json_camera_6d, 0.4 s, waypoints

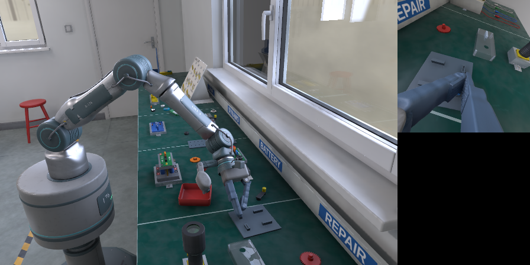R 130 247 921, 24 87 -44, -96 15 -22, 0. Base. Camera 629, -5 -92 -39
{"arm": {"position": [0.130, 0.247, 0.921], "rotation": [0.130, -0.472, -0.872, -0.963, 0.149, -0.224], "gripper": 0.000}, "base": [0.000, 0.000, 0.000]}

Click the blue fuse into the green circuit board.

{"arm": {"position": [0.131, 0.249, 0.921], "rotation": [0.122, -0.474, -0.872, -0.966, 0.147, -0.215], "gripper": 0.015}, "base": [0.000, 0.000, 0.000]}
